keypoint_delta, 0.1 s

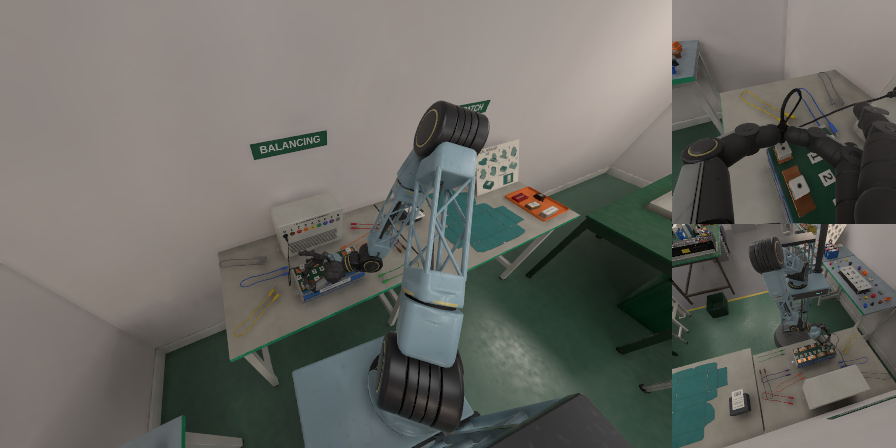R -126 774 484, -90 43 -1, -1 0 100, 4, tips 0 -17 159, 30 94 176, 0 11 161, -30 95 177. Camera 953, 0 71 71, 100 0 0

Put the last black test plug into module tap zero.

R500502499500502506500502497t500515490i500497501m500475482r500497501
